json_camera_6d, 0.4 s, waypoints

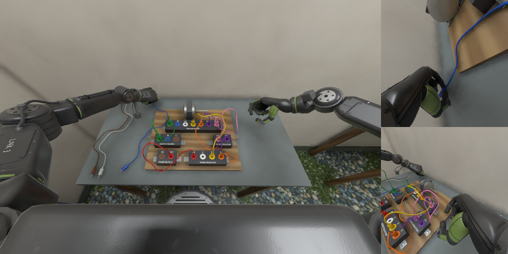R 263 -36 548, -54 65 53, -40 -76 51, 12, tips 17 28 106, 17 66 108, 6 44 74, -10 41 66, -21 39 60. L -234 -152 783, -21 7 98, -91 36 -22, 0, tips 19 -36 106, 19 -56 109, 7 -45 62, -10 -43 56, -22 -42 50. Base. Head 0 56. Camera 587, 0 -56 -83
{"right": {"position": [0.263, -0.036, 0.548], "rotation": [-0.737, -0.066, -0.673, -0.402, -0.757, 0.515], "gripper": 0.012, "thumb": [0.017, 0.028, 0.106], "index": [0.017, 0.066, 0.108], "middle": [0.006, 0.044, 0.074], "ring": [-0.010, 0.041, 0.066], "little": [-0.021, 0.039, 0.060]}, "left": {"position": [-0.234, -0.152, 0.783], "rotation": [0.363, 0.932, 0.013, -0.908, 0.356, -0.222], "gripper": 0.000, "thumb": [0.019, -0.036, 0.106], "index": [0.019, -0.056, 0.109], "middle": [0.007, -0.045, 0.062], "ring": [-0.010, -0.043, 0.056], "little": [-0.022, -0.042, 0.050]}, "base": [0.000, 0.000, 0.000], "head": [0.002, 0.979]}

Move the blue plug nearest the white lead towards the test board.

{"right": {"position": [0.263, -0.036, 0.547], "rotation": [-0.738, -0.066, -0.671, -0.399, -0.759, 0.514], "gripper": 0.012, "thumb": [0.017, 0.028, 0.107], "index": [0.017, 0.066, 0.108], "middle": [0.006, 0.044, 0.074], "ring": [-0.010, 0.041, 0.066], "little": [-0.021, 0.039, 0.059]}, "left": {"position": [-0.234, -0.149, 0.786], "rotation": [0.362, 0.932, 0.013, -0.908, 0.356, -0.222], "gripper": 0.000, "thumb": [0.019, -0.048, 0.099], "index": [0.022, -0.042, 0.101], "middle": [0.007, -0.045, 0.062], "ring": [-0.010, -0.044, 0.055], "little": [-0.021, -0.042, 0.051]}, "base": [0.000, 0.000, 0.000], "head": [0.002, 0.976]}
